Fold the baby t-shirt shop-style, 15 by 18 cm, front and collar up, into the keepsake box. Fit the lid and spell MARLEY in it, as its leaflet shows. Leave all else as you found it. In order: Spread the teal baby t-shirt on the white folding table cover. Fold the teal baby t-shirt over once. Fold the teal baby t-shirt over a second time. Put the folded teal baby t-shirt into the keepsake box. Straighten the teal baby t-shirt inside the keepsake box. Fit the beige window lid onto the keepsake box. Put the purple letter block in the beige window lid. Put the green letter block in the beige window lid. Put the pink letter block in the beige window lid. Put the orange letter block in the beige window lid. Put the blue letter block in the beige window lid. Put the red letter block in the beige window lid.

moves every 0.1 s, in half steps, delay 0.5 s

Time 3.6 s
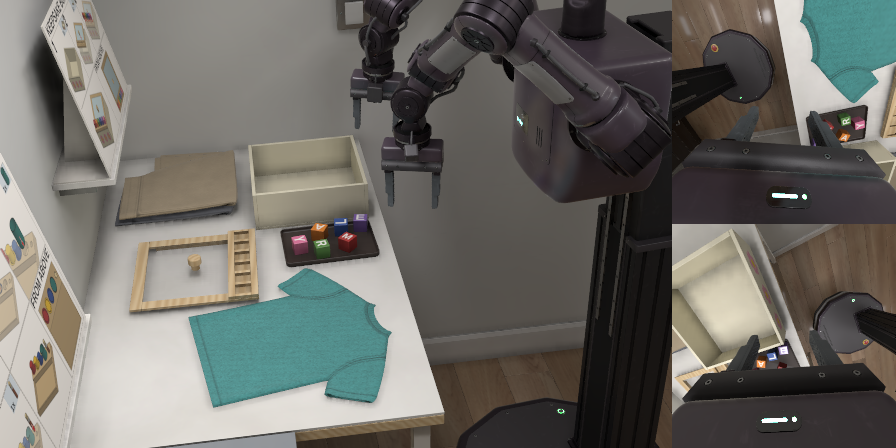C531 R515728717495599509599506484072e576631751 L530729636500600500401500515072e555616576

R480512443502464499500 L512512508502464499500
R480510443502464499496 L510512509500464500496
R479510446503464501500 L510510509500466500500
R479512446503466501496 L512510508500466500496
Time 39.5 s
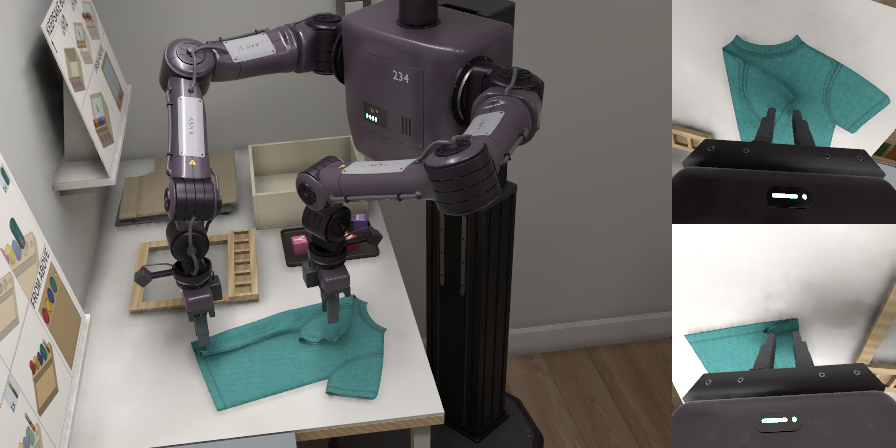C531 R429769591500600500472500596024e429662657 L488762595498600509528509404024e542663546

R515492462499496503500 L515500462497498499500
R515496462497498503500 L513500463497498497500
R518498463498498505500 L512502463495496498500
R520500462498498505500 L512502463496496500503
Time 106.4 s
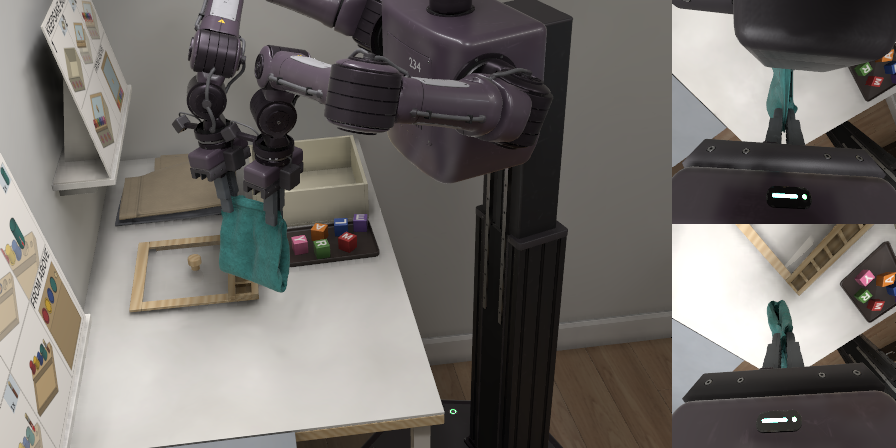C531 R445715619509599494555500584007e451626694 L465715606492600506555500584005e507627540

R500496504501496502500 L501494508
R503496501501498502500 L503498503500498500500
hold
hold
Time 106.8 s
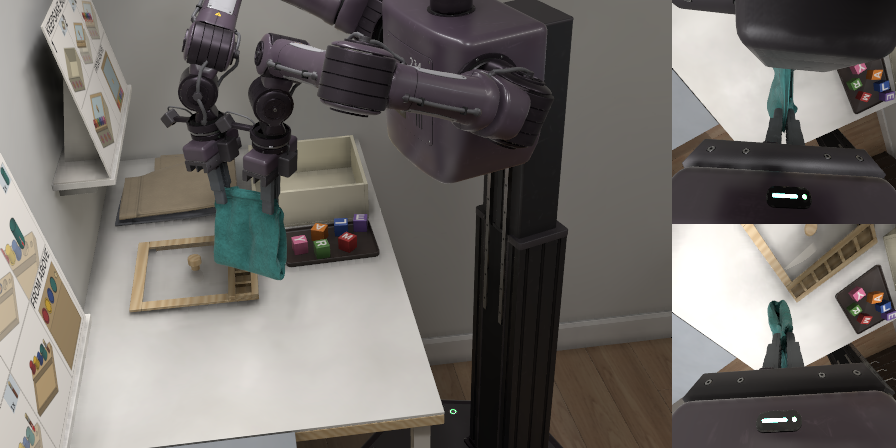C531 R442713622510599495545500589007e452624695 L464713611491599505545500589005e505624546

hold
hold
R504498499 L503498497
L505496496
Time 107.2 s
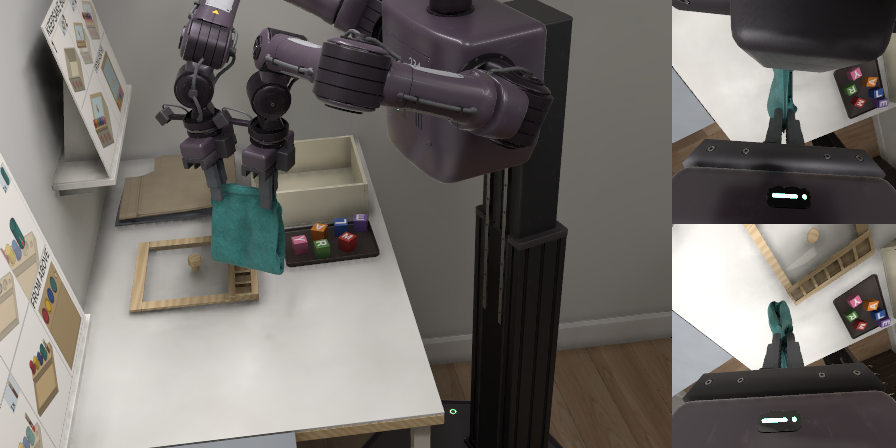C531 R441712623509599496541500591007e453623696 L463712613491599504541500591005e504624548

hold
R504498499
R504498499
hold
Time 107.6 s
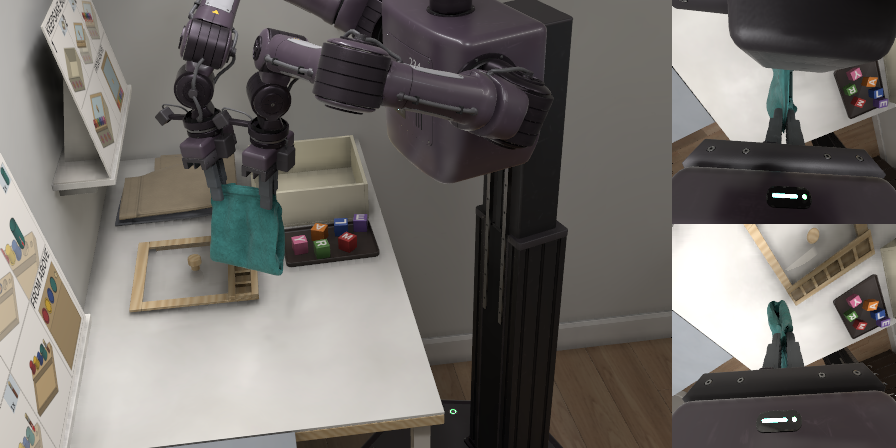C531 R441712623509599496541500591007e453623696 L463712613491599504541500591005e504624548

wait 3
B500500499
B500499494
B500498485
B499498475
B499497466
B499495458
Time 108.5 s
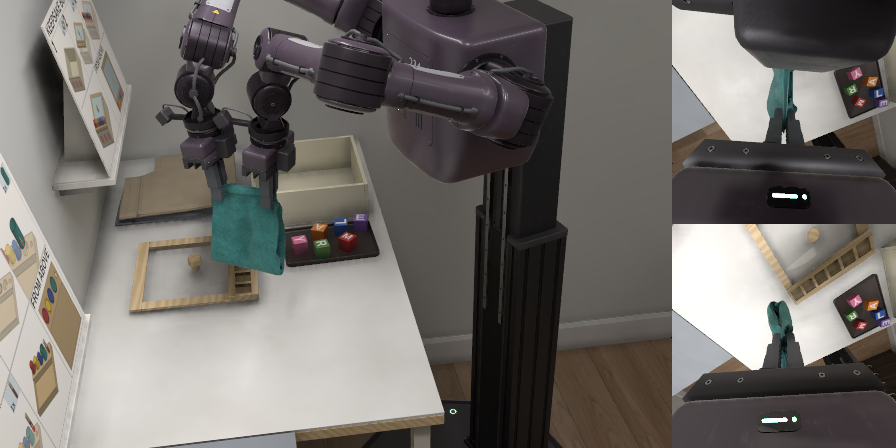C531 R441712623509599496541500591007e453623696 L463712613491599504541500591005e504624547

B499494450
B499494442
B498494436
B498493431
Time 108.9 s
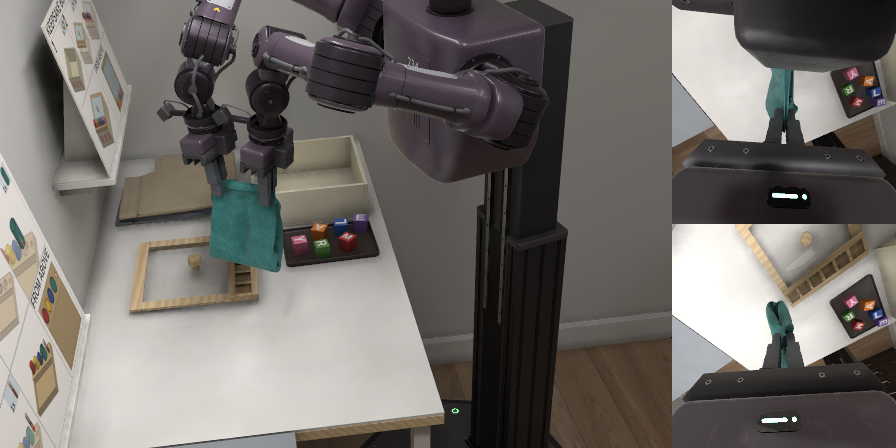C531 R440712628509599496545500589007e455623701 L462712617491599505545500589005e500624550

B498493427
L504498499 B498493423
B498492421
B498492420
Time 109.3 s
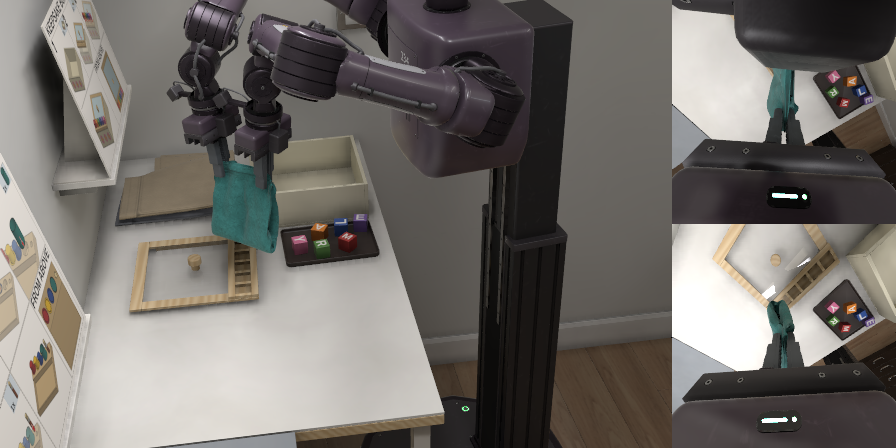C531 R440712648509599494558500582007e465623718 L460712634492599506558500582005e487624562

B498492420
B498492421
B498492424
B498493427
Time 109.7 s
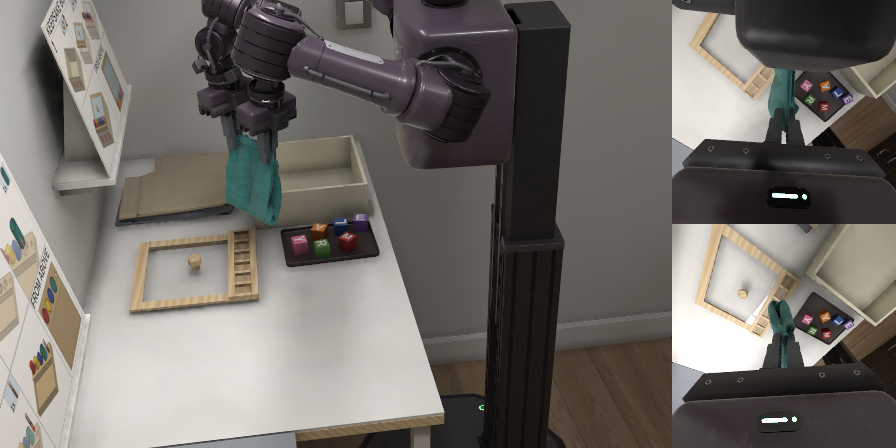C531 R445712677507599492574500567007e485623739 L461712659493599507574500567005e472624583

B498493432
B498493437
B498494443
B499495451
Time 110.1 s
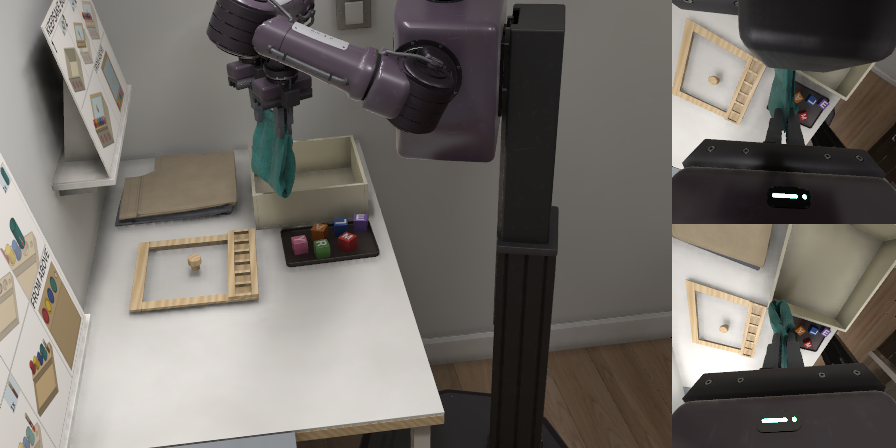C531 R457712708505599491588500547007e511623758 L469712686495600509588500547005e461624609

B499496459
B499497468
B500498476
B500499486
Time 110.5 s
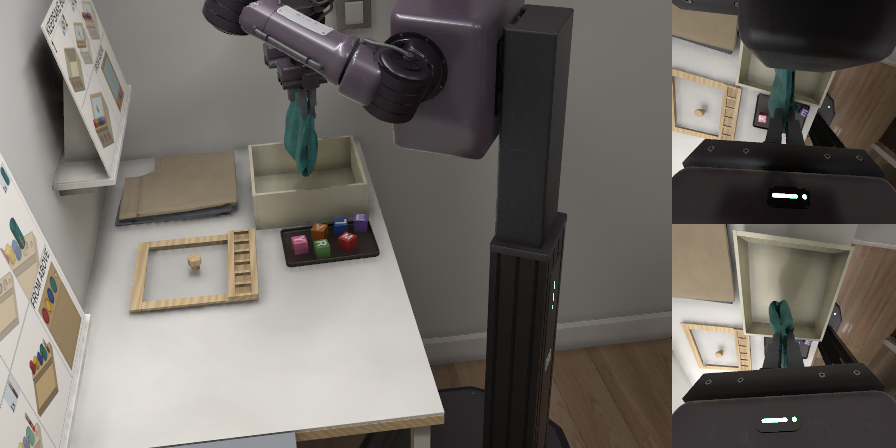C531 R474712730503599490596500527007e537623768 L481712707497600510596500527005e457624633

hold
hold
hold
hold
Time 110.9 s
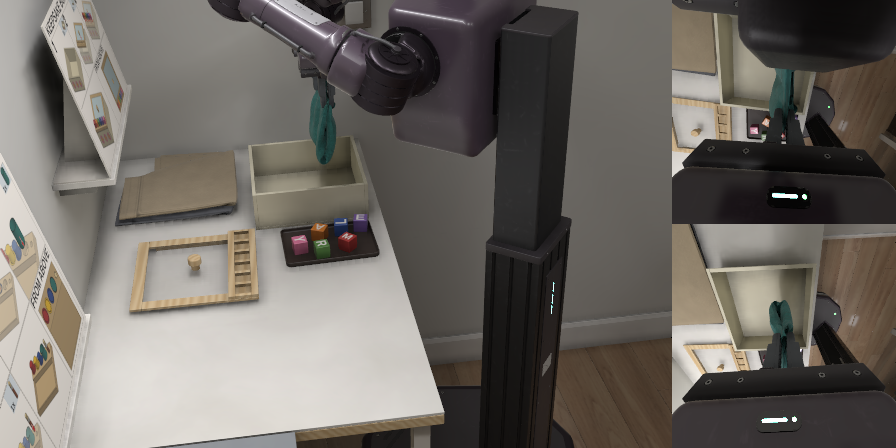C531 R486712743501599490599500515007e554623772 L490712719498600510599500514005e457624648

hold
hold
hold
hold
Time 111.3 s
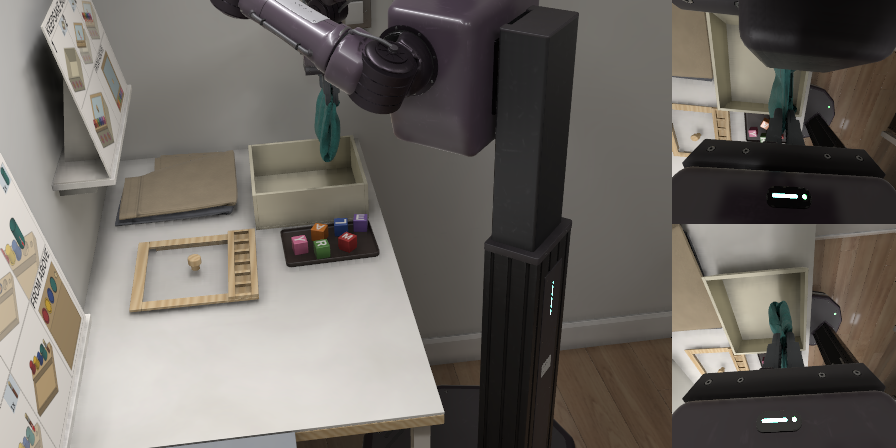C531 R489712744501599490599500512007e557623772 L492712720499599510599500512005e457624651

hold
hold
hold
hold
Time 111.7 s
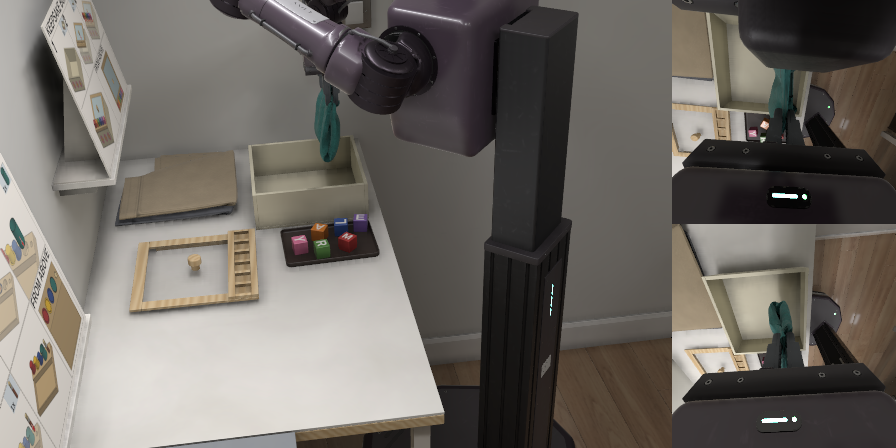C531 R489712744501599490599500512007e557623772 L492712720499599510599500512005e457624651

hold
hold
hold
hold
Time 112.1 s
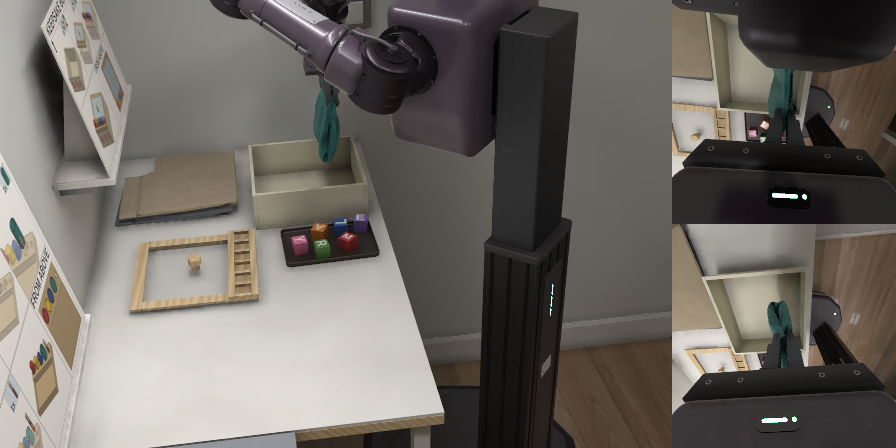C531 R489712744501599490599500512007e557623772 L492712720499599510599500512005e457624651

hold
hold
hold
hold
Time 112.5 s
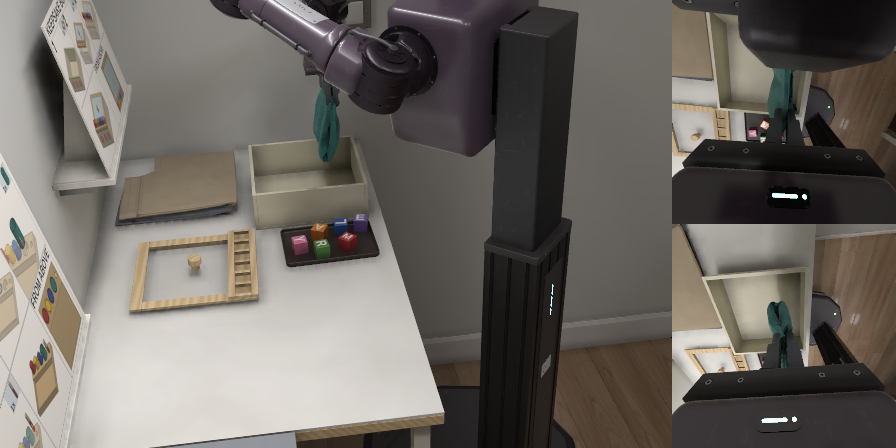C531 R489712745501599490599500512007e557623772 L492712720499599510599500512005e457624651

hold
hold
hold
hold
hold
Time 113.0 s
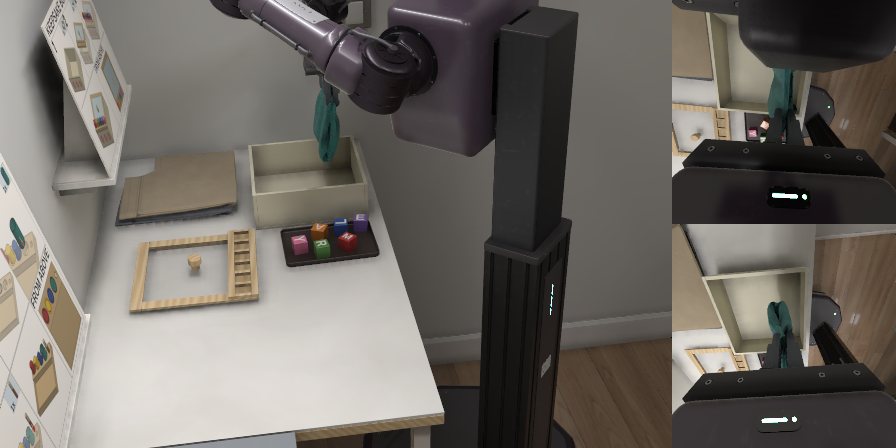C531 R489712744501599490599500512007e557623772 L492712720499599510599500512005e457624651

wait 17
R501502497 L501504497
R503506497501500497500 L502508499501500497500
R504510499500500496500 L502512499
R502514499 L502516499501500497500
R503518501500500496500 L504518500500500496500
R505520502500502496500 L504520500502502495500
R504522500502502495500 L504524500502502493500
R504526500502500493500 L504526500502500493500
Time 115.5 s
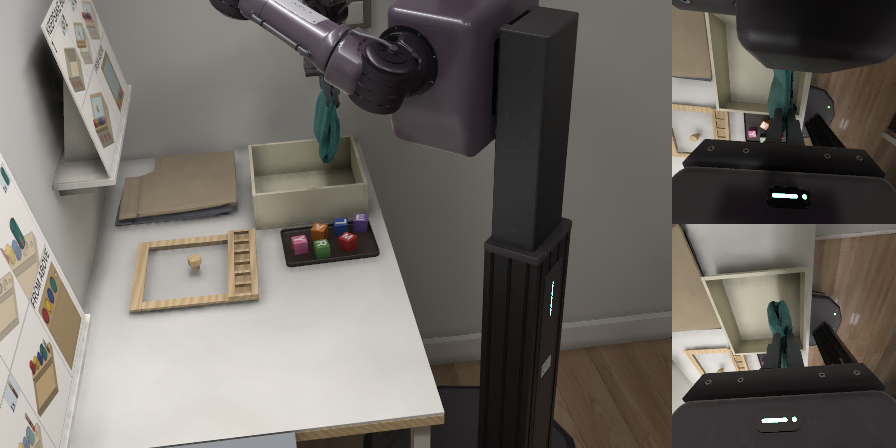C531 R489713745502599490599499512007e557623772 L492713721499599510599499512005e457625651

R504528500502500493500 L503526501502500493500
R504528500502500493500 L502528499502500493500
R504526500502500493500 L504528499502500493500
R502526499502502493500 L504528499502500493500
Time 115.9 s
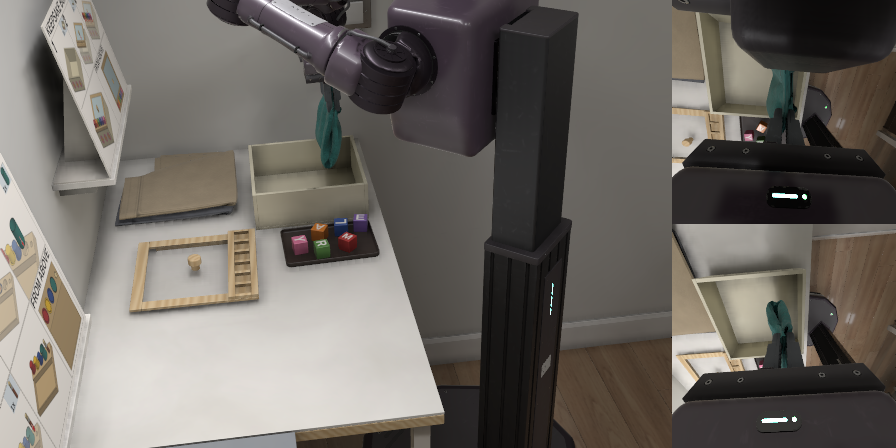C531 R490717745505599490599496512007e555625772 L492717721502599511599496512005e455628652

R502528499502502493500 L501528497501500491500
R501528497501500491500 L501528497501500491500e492520497
R501530497501500491500 L501528497501500491500e492520495
R501530497503500490500 L501530497503502490500e491524493
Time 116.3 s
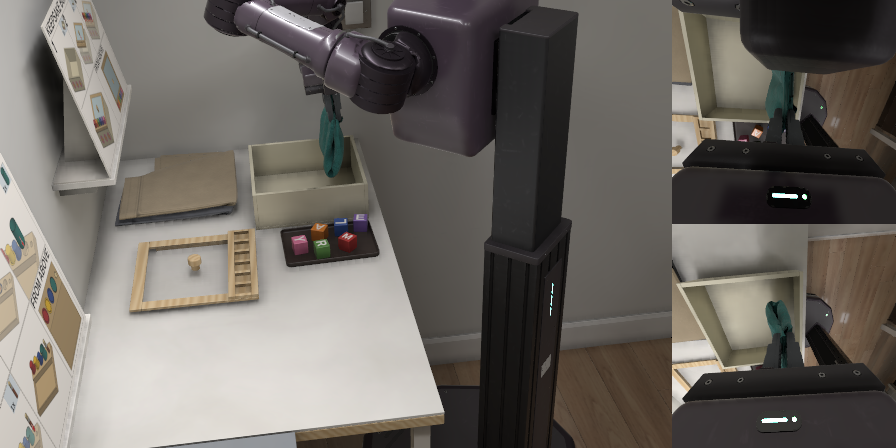C531 R490723746511599491599491512007e551628771 L493723722508599512599491512005e453633652

R501530497503500490500 L501530497502500489500
R500528496501500491500 L501530497500500489500
R501526497501500491500 L501528497501500491500
R502524499502500493500 L501526497502500495500
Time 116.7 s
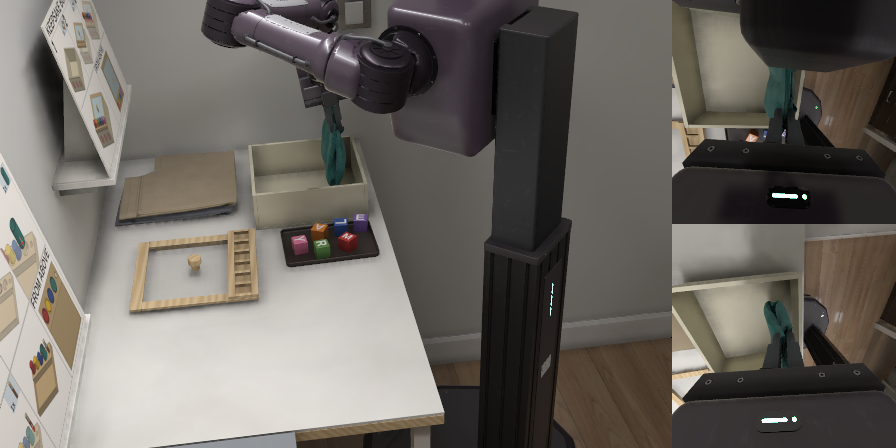C531 R491730746517598491598484511007e545631770 L493730722514598512598485512005e452637651

R499522498 L499522496
R494518496 L492518497
R483516496e476510483 L483516496499500498500
R476514494e470510477 L476514494
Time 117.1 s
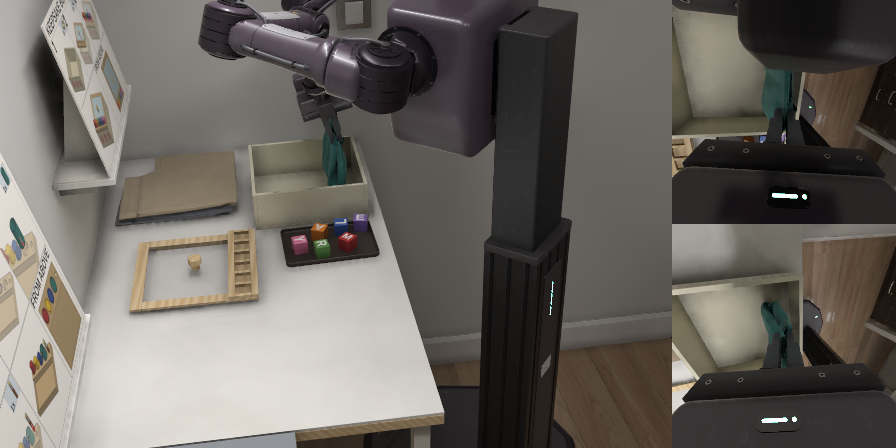C531 R490736746524597492597477511007e539634767 L493737722521597513597477511005e450643650

R472514494 L472514494
R472514494 L472514494
R474514495 L474514493
R477514496 L476514494
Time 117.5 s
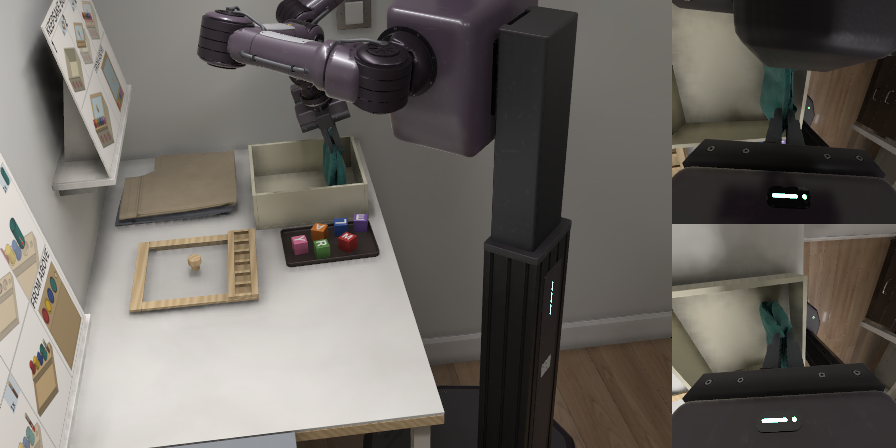C531 R490742746527596493596474511007e535638765 L492742722524596514596475511005e449647649

R479516495 L479514495501500502500
R479514495501500502500 L481514495
R488508496 L488508496
hold
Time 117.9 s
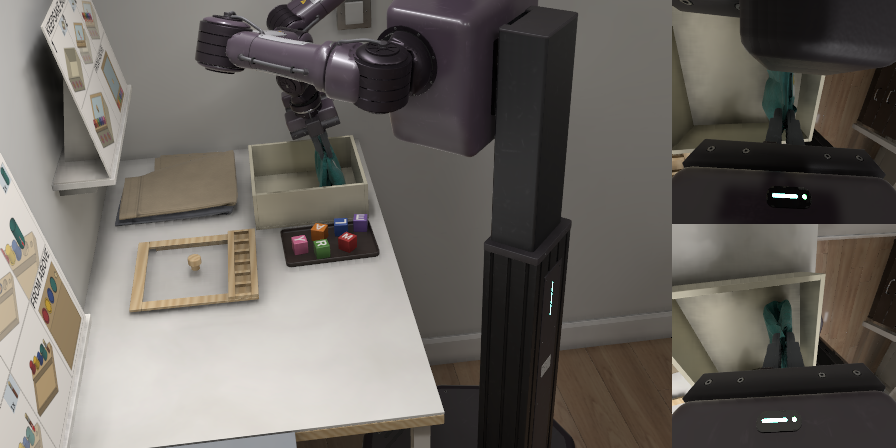C531 R484745745527596493596474511007e529640761 L486745721525596513596474511005e448648647

L502498499
hold
hold
R502498499
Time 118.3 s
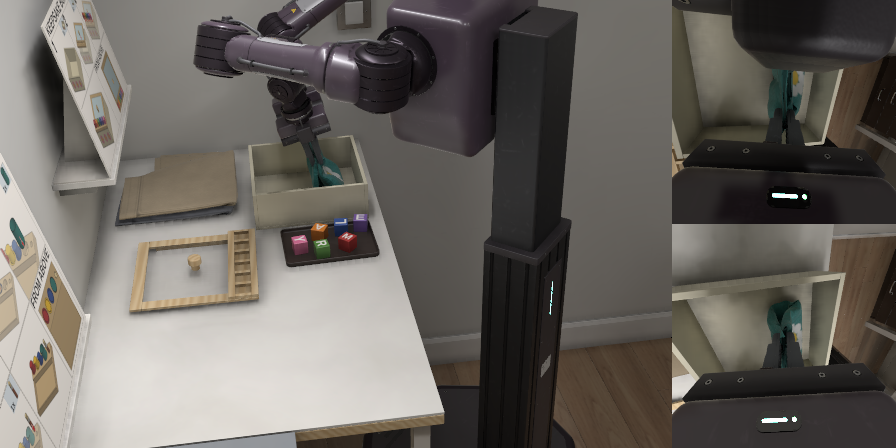C531 R478749745526596493596475511007e525643757 L481749721524596513596475511005e447650646

hold
R503498501 L502498499
hold
hold
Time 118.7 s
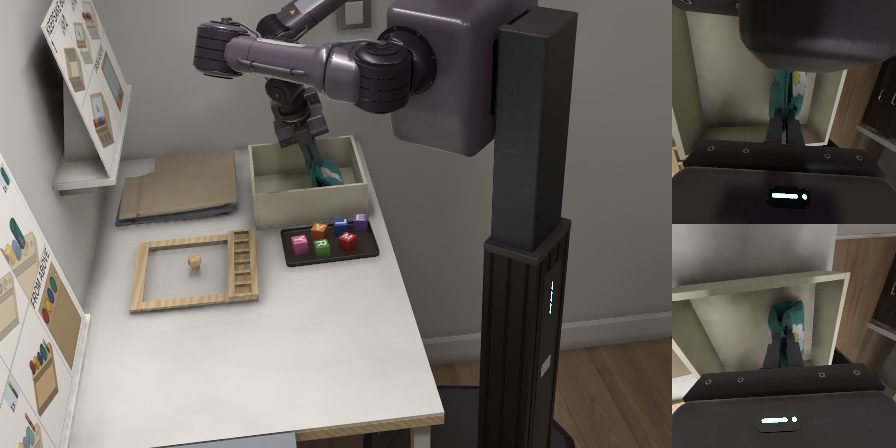C531 R478749745526596493596475511007e525644757 L481749721524596514596475511005e447650646

hold
R492506497 L492506497
R483514496 L481514496
R479516495499500503500 L479518495499500503500e503500507
R479518495 L479518495e503502507
R481518496 L481518496
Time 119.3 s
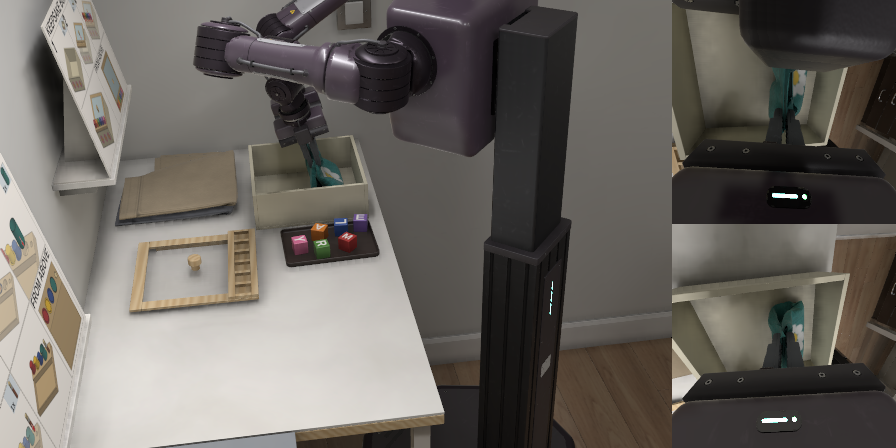C531 R478749745526596493596475511007e525644757 L481749721524596514596475511005e447650646

R483518496501500504500 L483520496501500502500
R483520496500500504500 L481520495500500504500
R483522496500500504500 L483522494500500504500
R484522498500500504500 L484522498500500504500
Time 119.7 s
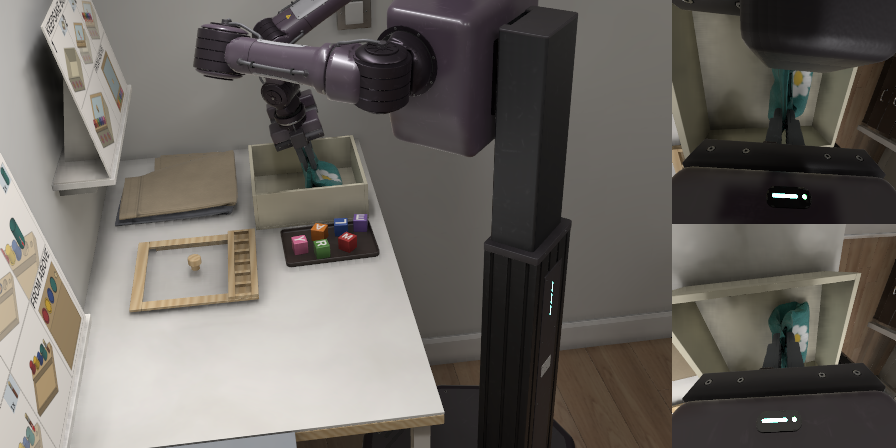C531 R474752744525596493596476512007e522646754 L477752720523596513596475512005e447650646

R484522498500500504500e488534485 L484522498500500504500
R486522497500500504500 L486522497500502504500
R490522497500500506500 L486522497500502506500
R490520497500502506500 L488520496500500506500
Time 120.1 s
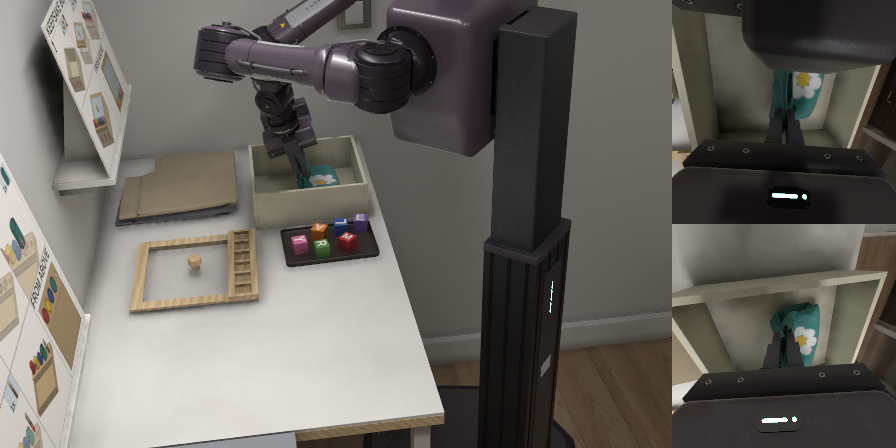C531 R470756744523597492597478512007e520650751 L473756720521597513597477512005e447652646

R492518497500502504500 L490518497
R492516497500500504500 L492516497500500504500
R495512498500500504500 L494514496500500504500
R497510499e499524492 L497512497
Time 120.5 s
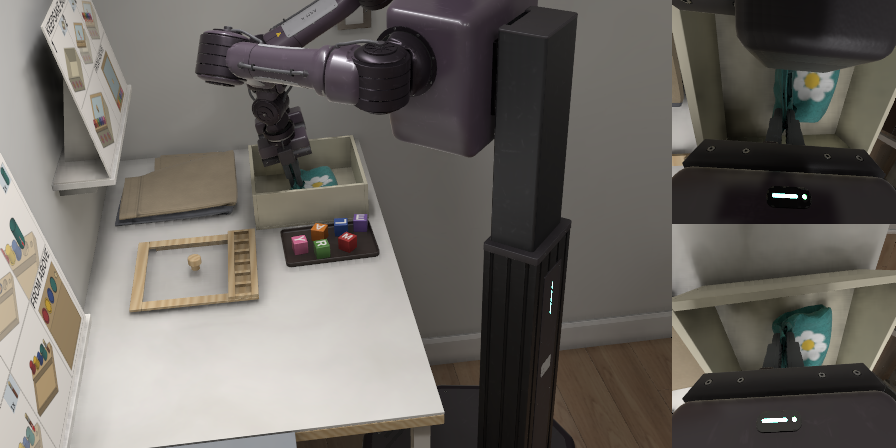C531 R466762743521598492597480512007e518656749 L469762720518598513597481511005e447654647

R497508499501500502500e498524490 L497510499499500503500
R502506499501500502500
hold
hold
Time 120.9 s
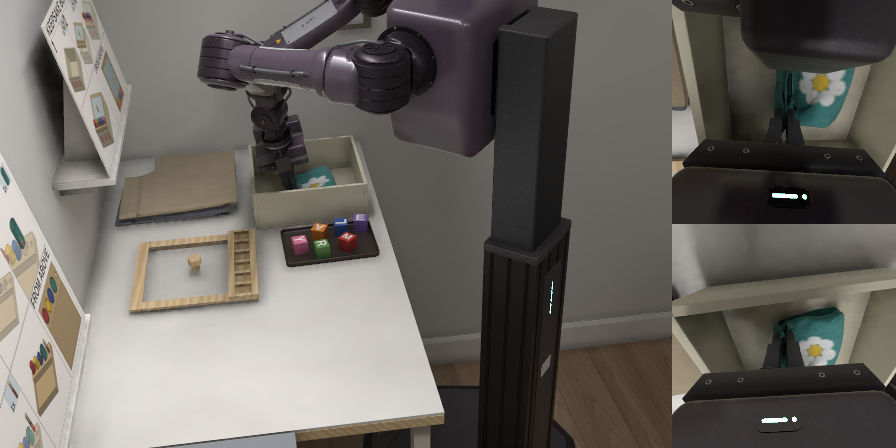C531 R463766743517598491598484512007e517659748 L466766719514598512598484511005e448656648

hold
hold
hold
R504500500 L504500499
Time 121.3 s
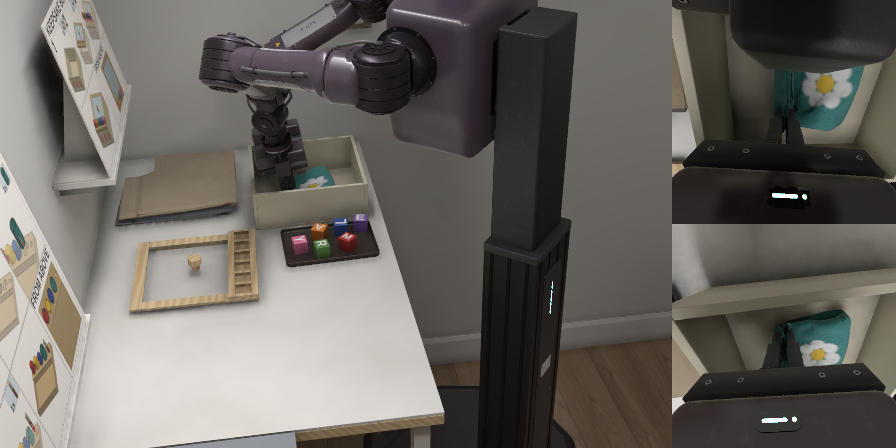C531 R462768743515598491598486512007e518662748 L465768719513598512598486512005e448658649

R506500500501500502500 L504502499501500502500
R506502500 L506502500e504498511
R506502500499500503500 L506502500
R508502499 L506502500499500503500
R508502499501500502505 L506502498499500503510
R504500499 L504500499500500500504
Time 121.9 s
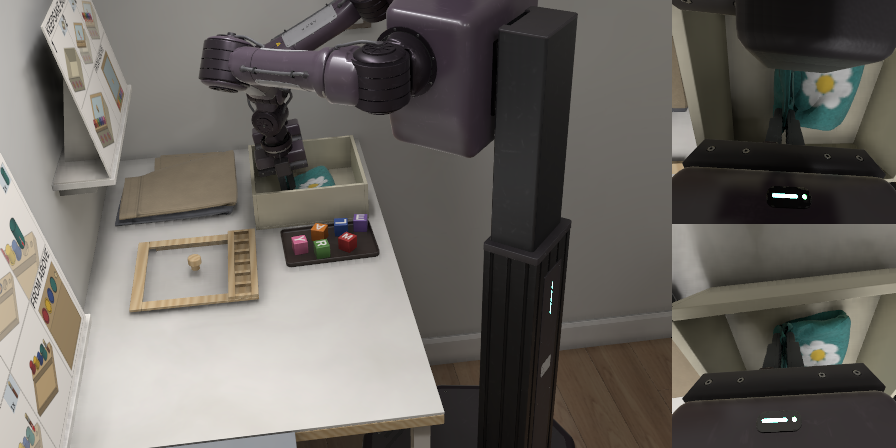C531 R462768743515598491598486512007e518662749 L465768719512598512598486512005e448658649

R502498499500500500510 L499498498500500500512
R501496497
R501496497500500500509 L499496498500500500521
R499496498
